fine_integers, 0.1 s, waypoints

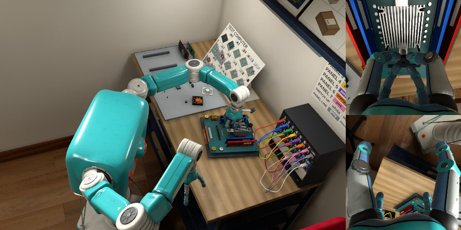R 367 -177 242, 0 -1 -100, -24 97 -1, 126, tips 0 -73 123, 72 0 123, 0 72 123, -72 0 123. L 534 302 94, -1 0 -100, 86 -50 -1, 18, tips 0 16 121, 15 0 122, 0 -15 122, -16 0 121. Base. Camera 388 -826 1326, -9 67 -73, 98 19 5
36711,-17660,24172,-3755,31190,-80,12610,0,-7257,12321,7239,0,12327,0,7238,12328,-7240,0,12327,53443,30243,9412,-27197,-15608,74,1811,0,1611,12134,1524,0,12207,0,-1540,12174,-1644,0,12109,0,0,0

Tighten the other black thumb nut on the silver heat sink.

36754,-17587,24152,-3556,31231,-98,12610,0,-7253,12323,7235,0,12329,0,7235,12329,-7235,0,12329,53427,30273,9323,-20183,-23932,-11,355,0,1365,12041,1395,0,12188,0,-1169,12025,-1557,0,12103,-2,8,-13
